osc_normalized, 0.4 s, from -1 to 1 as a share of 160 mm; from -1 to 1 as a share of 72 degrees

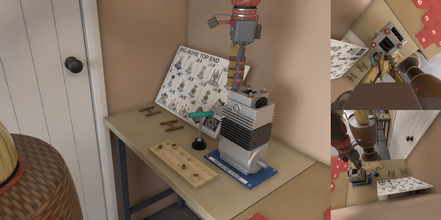R 667 -213 287, 0 0 -100, -84 -54 -1, 12. Base. Camera -58 -507 562, 71 55 -44, 61 -79 0

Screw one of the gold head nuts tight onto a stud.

[-0.001, 0.000, 0.002, 0.000, 0.003, -0.699, 0.89, 0.000, 0.000, 0.000]
